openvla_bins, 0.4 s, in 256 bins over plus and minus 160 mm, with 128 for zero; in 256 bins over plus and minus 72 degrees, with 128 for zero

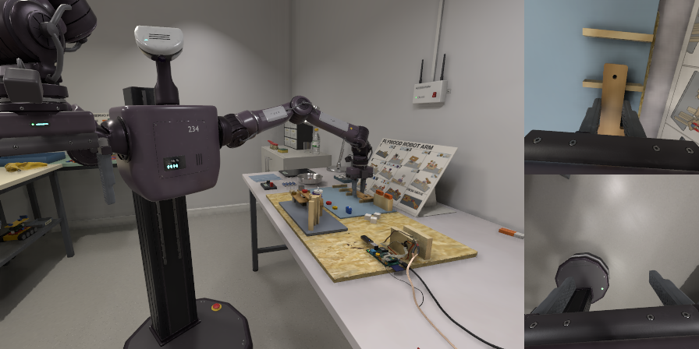R -271 41 340, 3 97 23, -73 18 -66, 110. L 448 83 1194, 3 97 23, 97 -8 21, 29. Base. Camera 410, -3 -97 -23

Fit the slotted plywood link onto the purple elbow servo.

128 128 128 128 128 128 255 127 124 126 128 128 128 2 128 128 128
